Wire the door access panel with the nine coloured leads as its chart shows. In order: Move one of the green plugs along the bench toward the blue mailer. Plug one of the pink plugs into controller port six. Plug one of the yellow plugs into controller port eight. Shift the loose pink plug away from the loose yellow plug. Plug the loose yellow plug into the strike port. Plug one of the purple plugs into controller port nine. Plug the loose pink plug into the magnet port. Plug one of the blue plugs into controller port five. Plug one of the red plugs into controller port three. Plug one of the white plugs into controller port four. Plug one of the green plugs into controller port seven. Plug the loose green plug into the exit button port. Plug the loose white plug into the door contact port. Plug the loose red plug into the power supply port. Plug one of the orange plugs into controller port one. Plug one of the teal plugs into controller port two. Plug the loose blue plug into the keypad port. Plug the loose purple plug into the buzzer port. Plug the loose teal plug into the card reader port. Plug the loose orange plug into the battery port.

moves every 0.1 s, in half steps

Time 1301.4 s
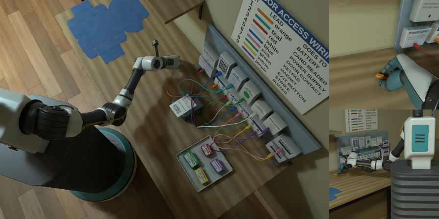C569 R498797438500582557600500500010t515529624i515564626m506544574r490540566l479539560e427763343

R497508499
hold
hold
Rt500502500i500496499
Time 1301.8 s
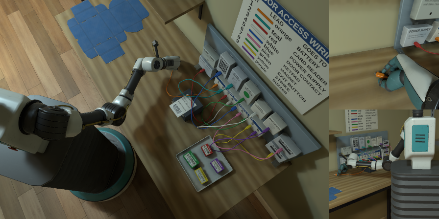C569 R498798438500582558600500500010t515529624i516564626m506544574r490540566l479539560e427763343

Rt499505500i500494499
Ri500494500
Rt499505500
Rt499505500i500496500
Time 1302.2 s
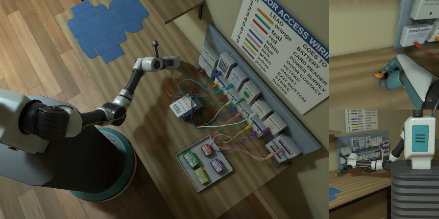C569 R498798438500582558600500500004t516532625i516559626m506544574r490540566l479539560e427763343

Rt499501499i500498499
Rt500507497i502492497m500500499r500500499l500500499
Rt500514495i502486495m500500497r500500497l501500497
Rt501518494i503484494
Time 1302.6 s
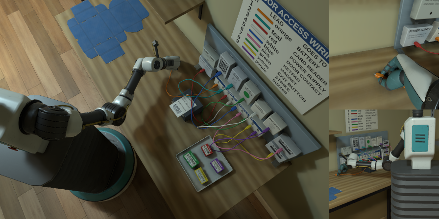C569 R498798438500582558600500500002t516533624i516556625m506544572r490540564l479539558e427763343

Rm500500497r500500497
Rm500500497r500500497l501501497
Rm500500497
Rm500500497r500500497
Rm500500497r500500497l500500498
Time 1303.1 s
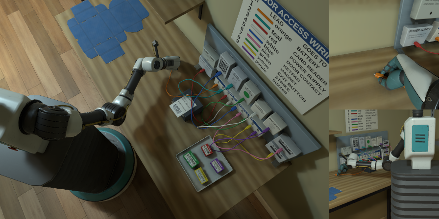C569 R498798438500582558600500500002t517534624i517556625m506544568r490540560l479540554e427763343

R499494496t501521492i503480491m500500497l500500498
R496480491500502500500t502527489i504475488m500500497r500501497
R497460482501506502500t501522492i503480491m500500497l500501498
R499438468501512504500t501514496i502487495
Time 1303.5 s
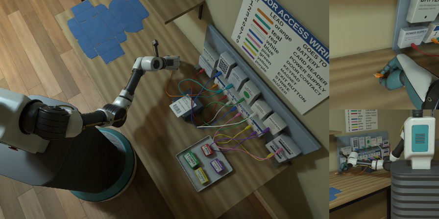C569 R498794435501582558600501497000t515535624i520556625m506544564r490541557l479540552e427764342

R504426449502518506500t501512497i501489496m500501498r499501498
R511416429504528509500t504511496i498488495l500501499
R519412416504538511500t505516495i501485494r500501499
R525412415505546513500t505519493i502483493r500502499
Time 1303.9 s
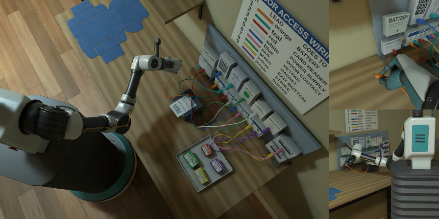C569 R501778421508580559597508476002t515534624i516556625m506545563r490542556l478541551e433764334

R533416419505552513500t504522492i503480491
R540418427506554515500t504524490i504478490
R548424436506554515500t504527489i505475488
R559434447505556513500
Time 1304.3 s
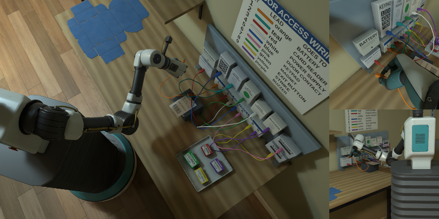C569 R511763407522579557580519443001t516534624i516556625m506545563r490543555l478542551e442759331

R569450463504554511500
R575470482505548509500
R570488499504538505500t503522491i504479491
R557502508503526503500t504521492i504480491
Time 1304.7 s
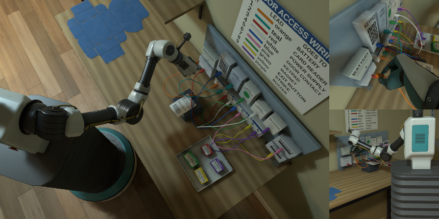C569 R526759404534579551558525422001t516535624i516556625m506545563r490543555l478542551e448749341

R538506511501518502500t504523490i505478489
R525506510500510500500t504524490i505476489
R513502506501506497500t502522491i504479490
R505500502t501513495i502487495
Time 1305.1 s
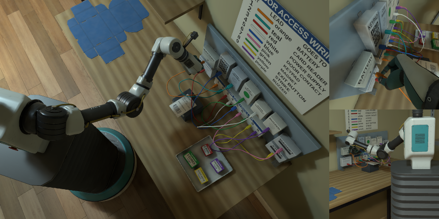C569 R531761406537579549552526419001t517535624i516556625m506545563r490543555l478542551e449745347

Rt501511496i502489496
R497496499500500500500
hold
hold
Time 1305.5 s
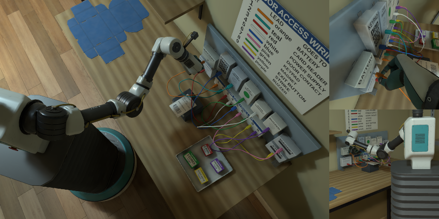C569 R532761406537579549552526419002t517534624i516557625m506545563r490543555l478542551e448745348

R499496498498496501500
R504498499497492503500
R508498499498490505500
R507498502
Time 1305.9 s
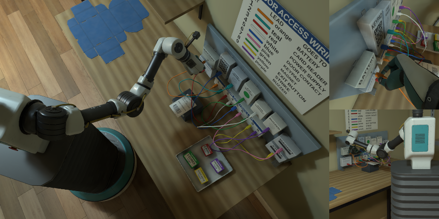C569 R533761406533581549556526421002t517534624i516557625m506545563r490543555l478542551e449744348

R507498502498496501500
R505498502
R506496504500500500500
R504494505503502501500
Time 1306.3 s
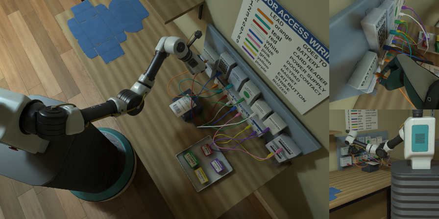C569 R535761407532581549556526421002t517534624i516557625m506545563r490543555l478542551e450742349

R504494505503504503500
R505494507503506503500t501514496i502486495
R505494507t502516495i503483494
R502496506t503519493i504481492
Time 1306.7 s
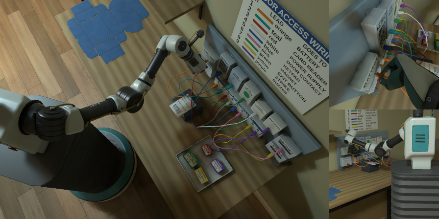C569 R535761407532581549553528420001t515535624i516557626m506545563r490543555l478542551e450740351

Rt504521492i504477490
Rt504523490i503474487
Rt506524490i500472485
R498496505500500500500
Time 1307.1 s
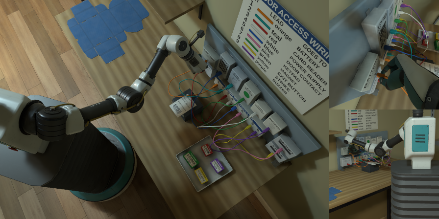C569 R536761408532581549553528420001t513535623i517557625m506545563r490543555l478542551e450740352

Rt508525490i504473487
Ri505474487
hold
hold
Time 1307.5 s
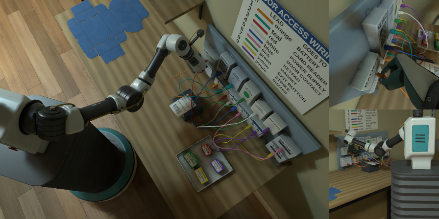C569 R535761408532581549553528420001t514535624i516557625m506545563r490543555l478542551e450739352

hold
Rt508526489
hold
hold
hold
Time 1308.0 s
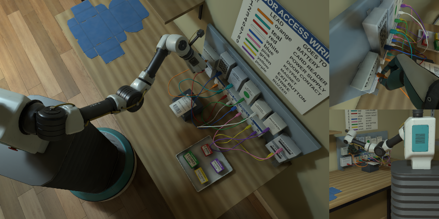C569 R535761408532581549553528420001t514535624i516557625m506545563r490543555l478542551e450739352

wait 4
Rt509526489i505475488
hold
hold
hold
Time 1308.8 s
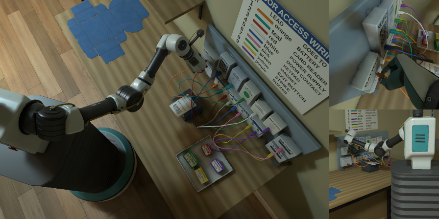C569 R535761408532581549553528420001t515535624i516557625m506545563r490543555l478542551e450740352

hold
hold
hold
hold
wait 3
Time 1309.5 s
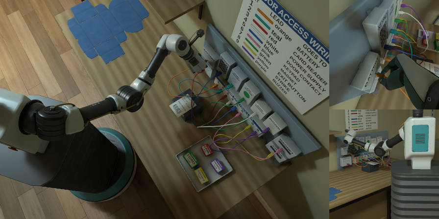C569 R535761408532581549553528420001t515535624i516557625m506545563r490543555l478542551e450740352

hold
hold
hold
Rt501525490
